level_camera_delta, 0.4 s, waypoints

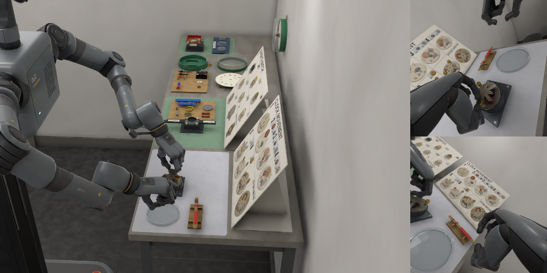R -114 980 1124, 30 95 8, 92 -31 25, 11, tips 17 27 107, 26 66 109, 6 43 75, -13 40 66. L -113 1042 1372, 0 100 1, -80 0 60, 0, tips 16 -34 107, 25 -57 109, 6 -44 67, -13 -40 60. Base. Camera 1092, 0 55 84, 100 -1 0

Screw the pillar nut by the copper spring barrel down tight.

R500500500500500500501t500500500i500500499m500500500r500500499 L501502499500580501501t502493497i499509495m500500497r500499498 B500500500
